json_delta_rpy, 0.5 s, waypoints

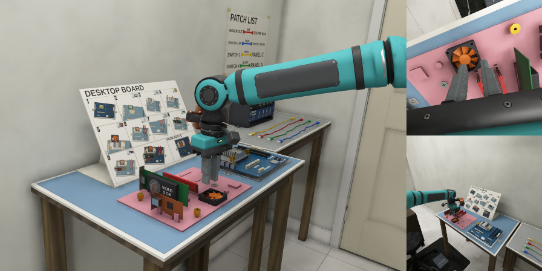R 772 158 876, 0 -1 -100, 15 99 -1, 21. Base. Camera 331 849 1225, 54 -79 -28, -82 -57 6

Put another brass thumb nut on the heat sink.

{"arm": {"position": {"x": -26.0, "y": 80.4, "z": -1.2}, "rotation": {"roll": 0.1, "pitch": 0.0, "yaw": 22.9}}, "base": {"forward": 0.1, "left": -0.1, "turn_left": 0.0}}
